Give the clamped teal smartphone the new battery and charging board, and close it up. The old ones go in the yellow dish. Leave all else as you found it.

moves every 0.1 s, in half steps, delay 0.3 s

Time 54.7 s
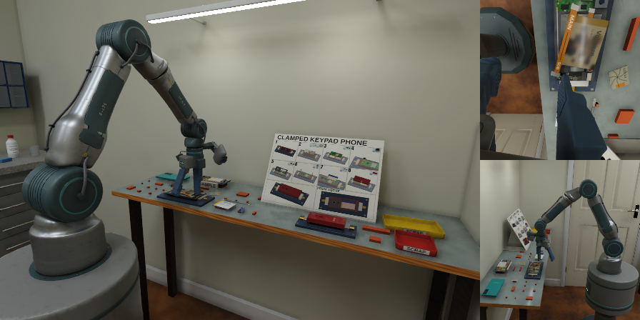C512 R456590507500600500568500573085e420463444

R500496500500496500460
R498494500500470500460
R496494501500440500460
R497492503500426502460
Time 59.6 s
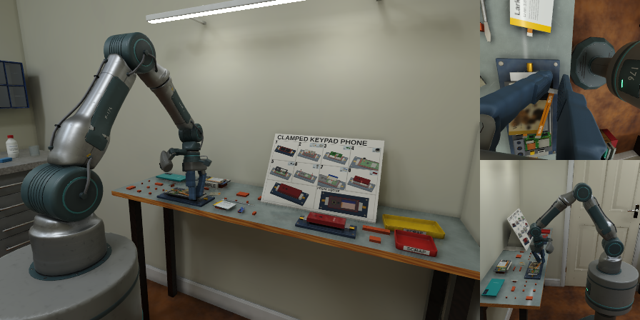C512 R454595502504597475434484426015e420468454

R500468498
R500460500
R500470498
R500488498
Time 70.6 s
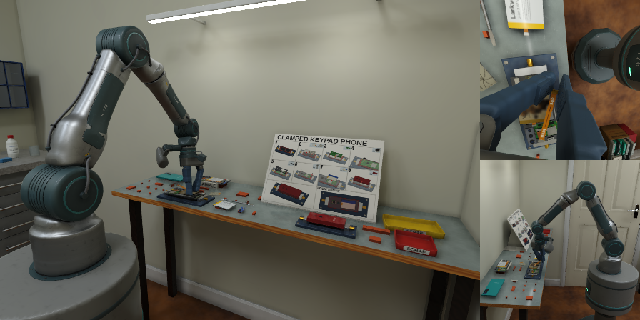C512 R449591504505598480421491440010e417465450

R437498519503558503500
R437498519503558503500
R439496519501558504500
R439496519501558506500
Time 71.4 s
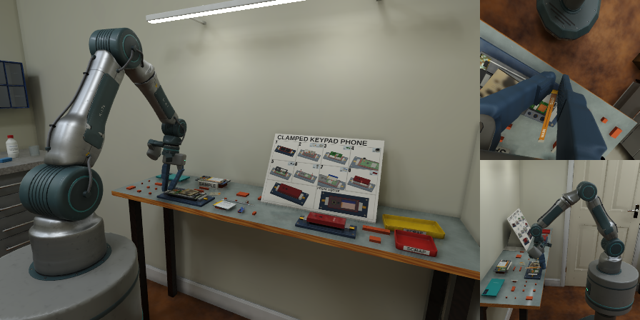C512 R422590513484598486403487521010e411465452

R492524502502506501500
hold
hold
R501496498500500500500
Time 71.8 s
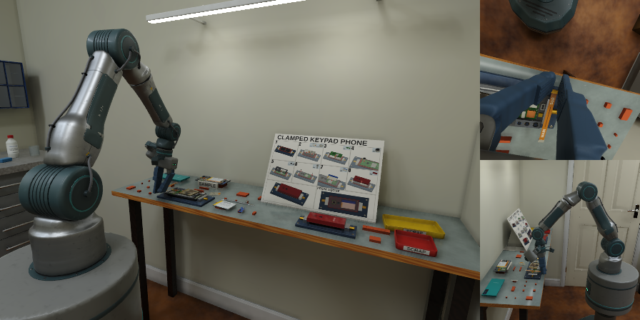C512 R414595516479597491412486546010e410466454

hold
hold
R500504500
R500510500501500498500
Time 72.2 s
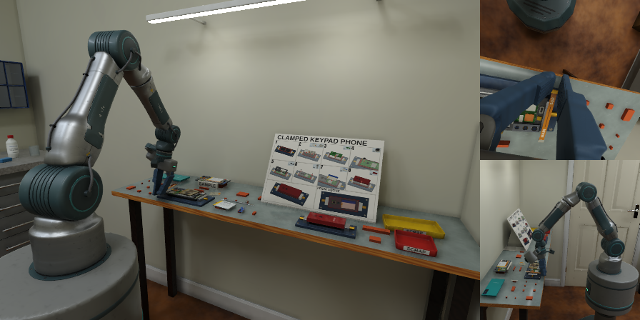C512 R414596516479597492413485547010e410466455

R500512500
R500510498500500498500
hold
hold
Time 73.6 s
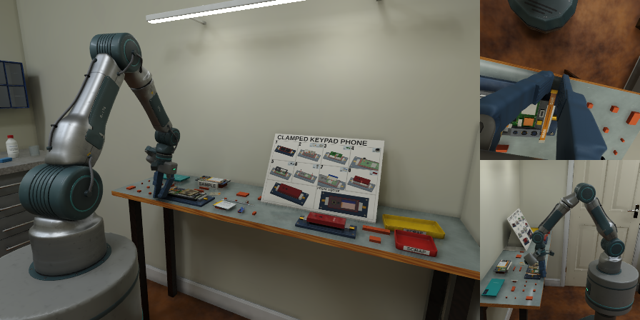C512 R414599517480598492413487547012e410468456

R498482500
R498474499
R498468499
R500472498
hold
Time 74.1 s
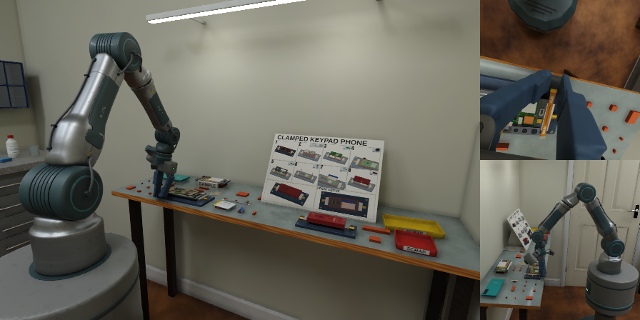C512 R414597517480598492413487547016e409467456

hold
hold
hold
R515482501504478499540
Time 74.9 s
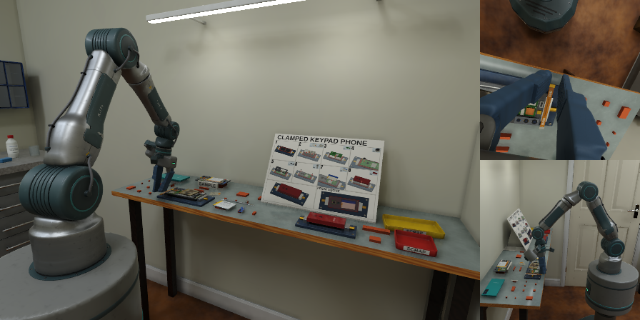C512 R415592517481598491410486542016e409465453

R553498506508426498500
R553500506508426498500
R553500506507426496500
R553498506507426496500
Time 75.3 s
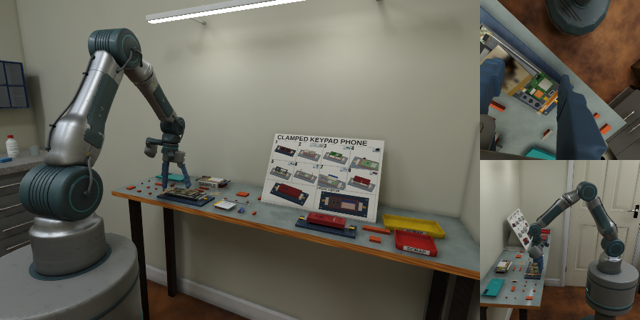C512 R424589518488599489401487494085e411466453

R551500506507428496500
R540508505505440497500
R530516503503458497500
R515512503504478499500
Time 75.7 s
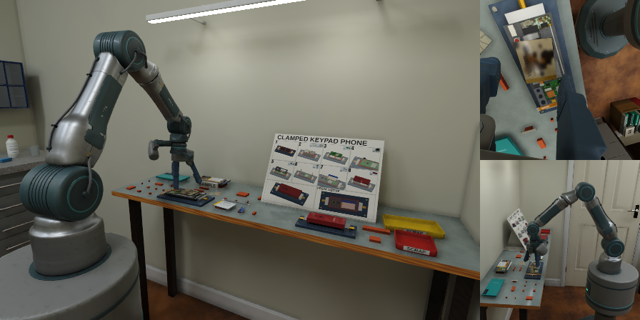C512 R436590520495599490419491442085e414467454

R504502499502492500500
hold
hold
R500502498
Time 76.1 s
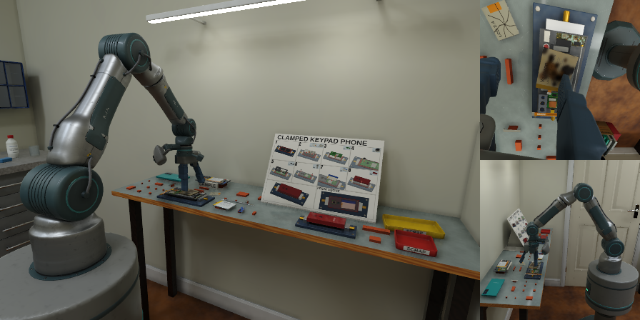C512 R443593521499600493442494419085e416468455

R497508497
R497510497498500500500
R499508496
R502504501
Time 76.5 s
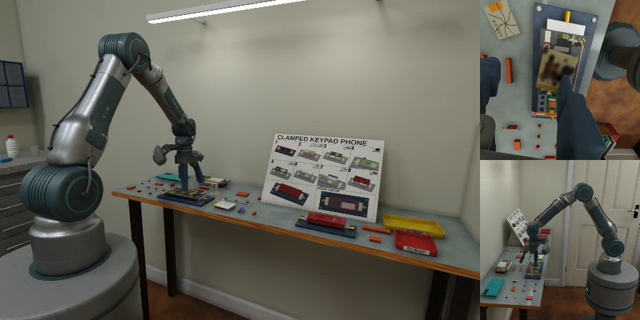C512 R443592521500600493443494418085e416468455

R506502507
R511502512
R512502514
R512502514
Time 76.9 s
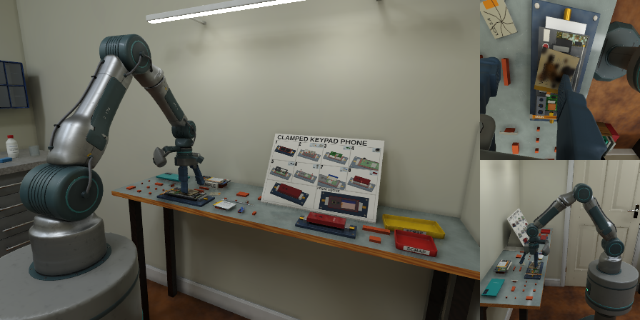C512 R442594521500600492443493418085e416469456

R509502512
R506494507
R502486501
R501480498
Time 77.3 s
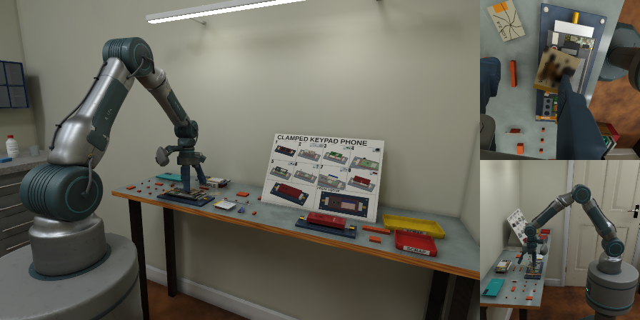C512 R445594524500600492443493418085e418471458

R500478498
R500484498
hold
hold
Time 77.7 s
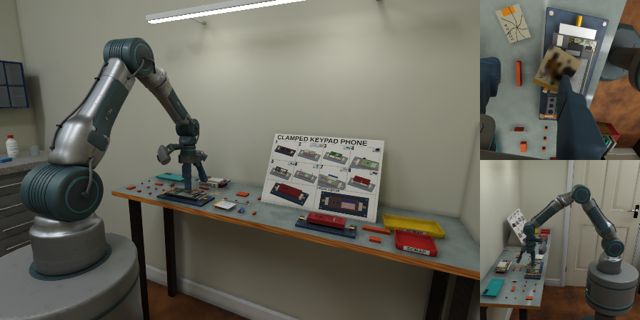C512 R445592525500600492443493418085e418470458

hold
R499498506507530502494
R498498517515558504500
R499496521518570506500
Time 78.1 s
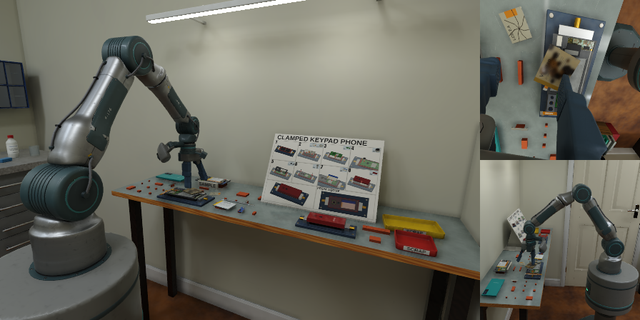C512 R445591525500600492443493418085e417470457

R499496521518572506500
R499498521518572506500
R501496520519570504500
R501496520519570504500
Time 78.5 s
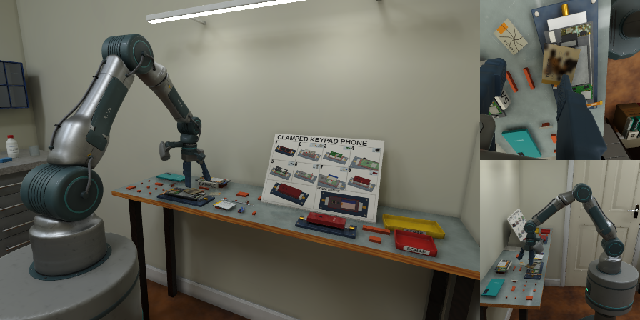C512 R445590528495600503415498447079e418469455

R501496520519570504500
R501496520518570506500
R503494520520570505500
R503496520519570504500
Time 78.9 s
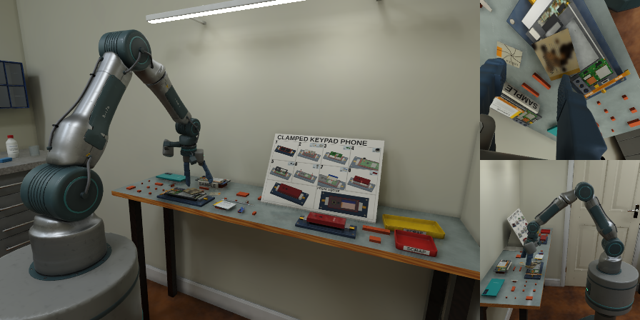C512 R446590533498598518400498497079e418467453

R500496518517566504500
R499496513511542503500
hold
hold
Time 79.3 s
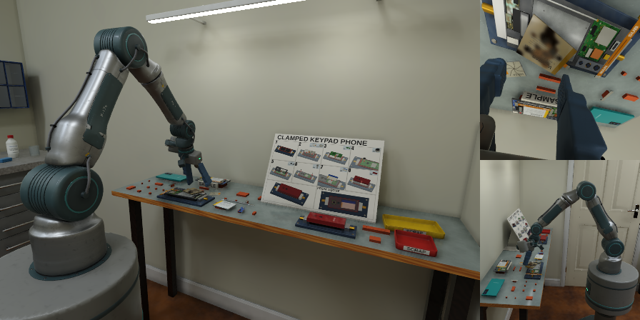C512 R446590538507595530412492547079e416465451

hold
R507500496500512500500
R513504495500524500500
R514506497501528498500
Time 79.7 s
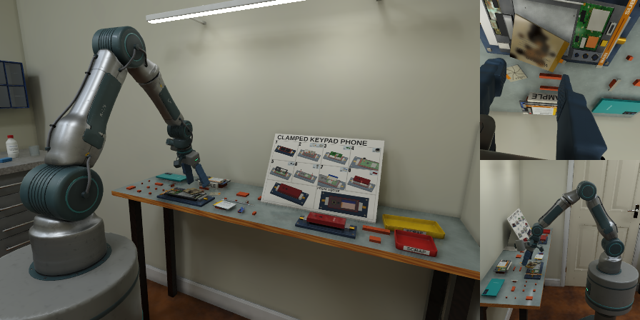C512 R446590539509594532419489557079e415465451

R512504497501526498500
R508500498500516500500
R504498499500506500500
hold
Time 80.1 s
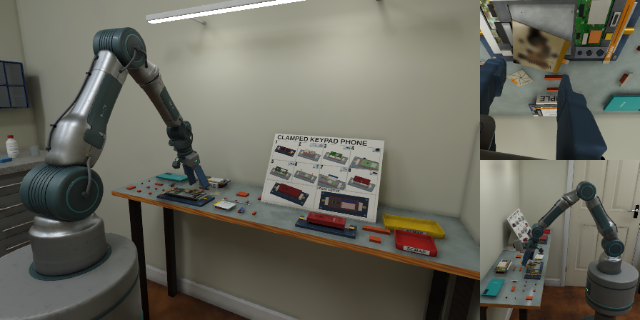C512 R449591538515594530429489569079e414466452

hold
R499506496500498500500
R501516494
R502516493
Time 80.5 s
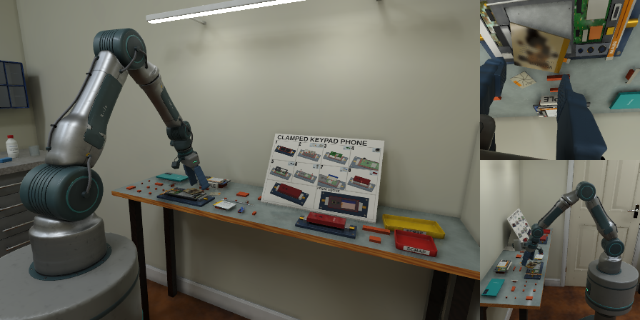C512 R450591538516594529432489573079e414466452

R503508495
hold
hold
R500498498
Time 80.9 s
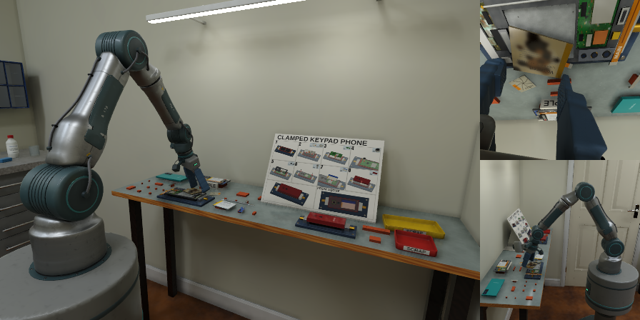C512 R450594538516594529432489572079e415467453

hold
R500498498500498500487
hold
R500498498502500500500
hold
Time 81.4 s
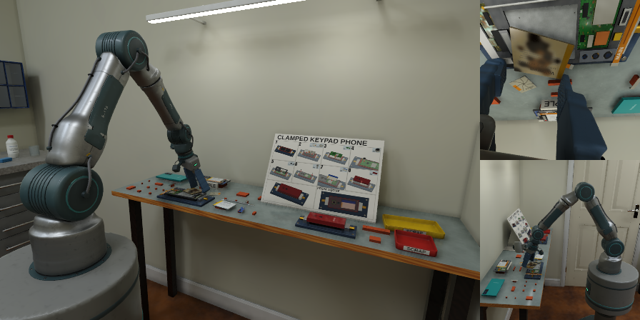C512 R450594537516594529432489572079e415467454

hold
hold
hold
hold
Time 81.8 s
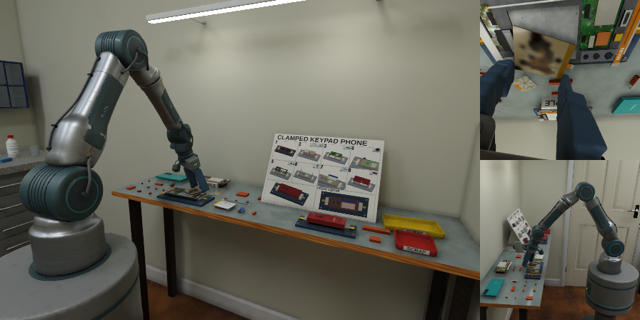C512 R450594537517594529431490572070e415467453

R501498504
R502494508
R504486509
R506476509
R511466510
R511462512
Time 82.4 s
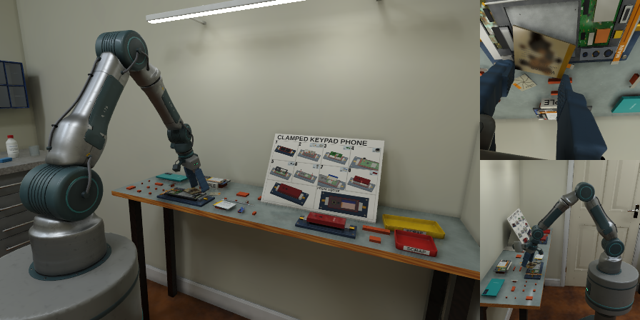C512 R450594538516594529431489572070e415467454

R507474504
R502488501
hold
hold
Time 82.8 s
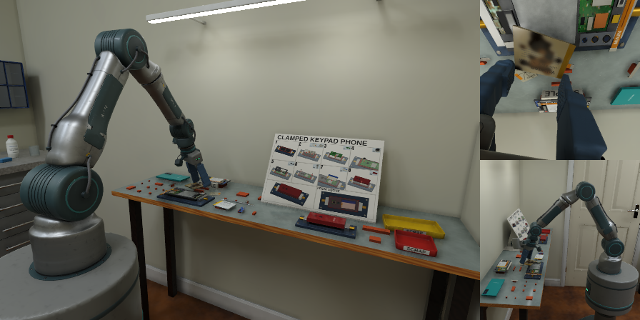C512 R452588541516594530431489572070e415466452

R530488478500486502500
R559478457499470504500
R574470447500464508500
R574472449500466508500
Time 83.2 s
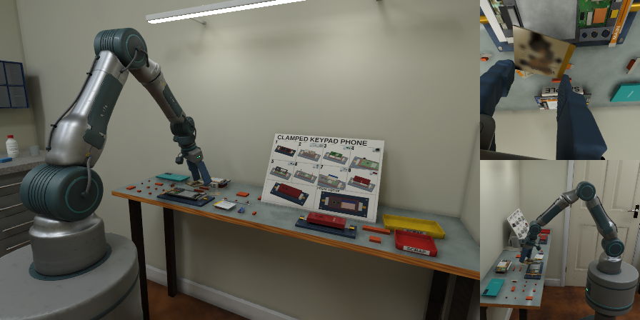C512 R453587541516594530431489572070e415466452

R576474451501468506500
R582476449501472504500
R587480450499482502500
R589484452498490500500
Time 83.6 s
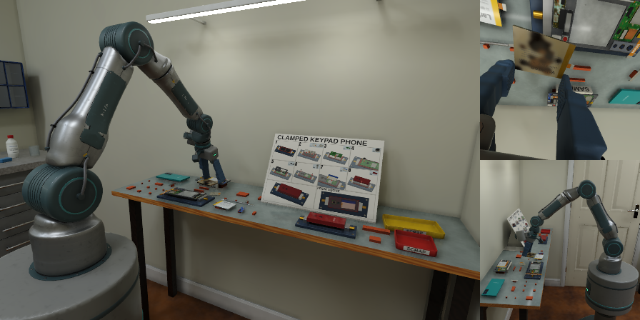C512 R467582532504594533417485554070e423464445

R590486454
R592488455
R592490455
R592488457
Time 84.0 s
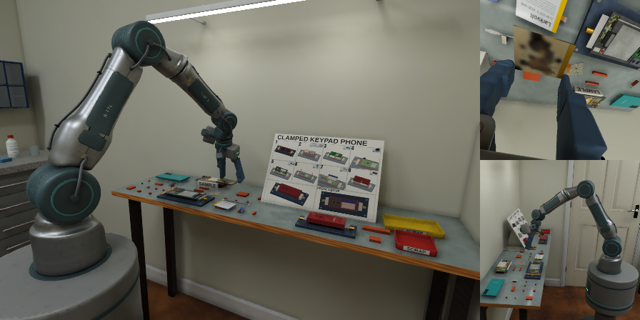C512 R483578523497594534411482542070e432465440

R590488455
R590488455
R590488457
R590486457
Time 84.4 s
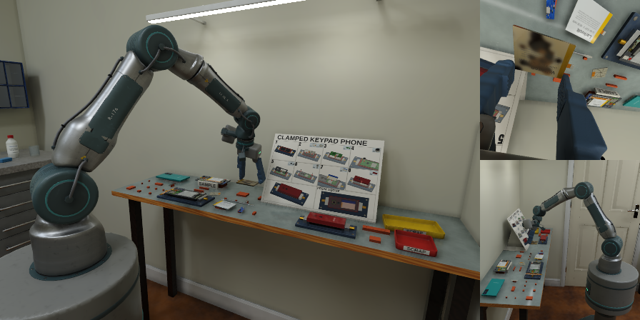C512 R506576512497594534410482541070e442469438

R590486457
R592486457
R592488457
R592488455
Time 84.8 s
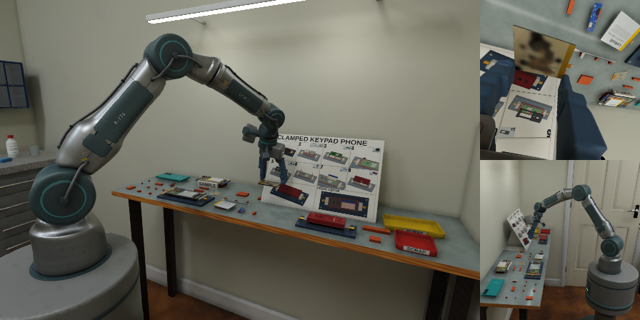C512 R526574503497594534410483541070e452474435

R592488455
R585488459
R552492475
R517494492
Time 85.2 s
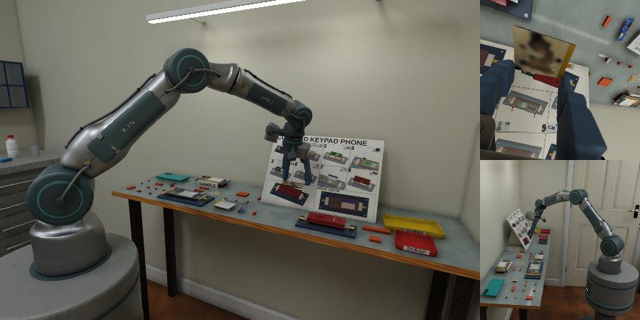C512 R546572494497594534410483541070e464484433

hold
hold
hold
hold
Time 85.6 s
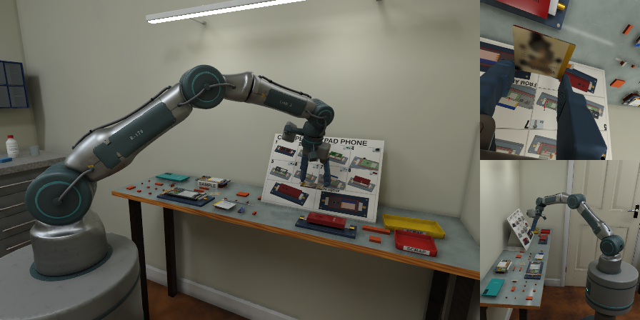C512 R558571488497594534410483541070e472492432

hold
R496496499
hold
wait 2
B500497500
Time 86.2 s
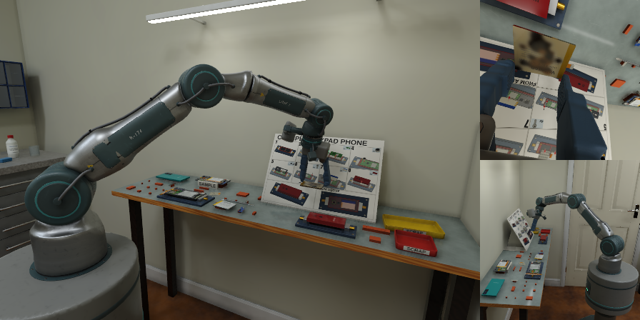C512 R558571488498594534410483541070e472491432

B500489500
B500477500
B500464500
B499453499
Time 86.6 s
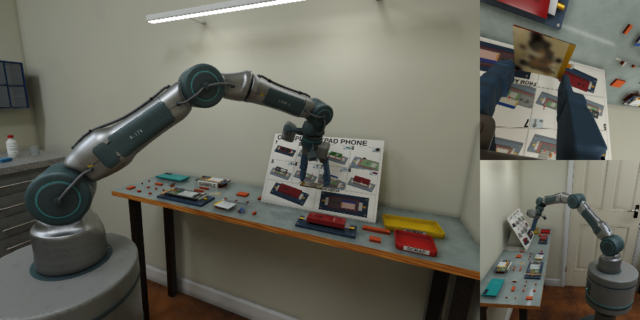C512 R558570488498594534410483541070e472491431

B499445499
B499439500
B499435500
B499434500
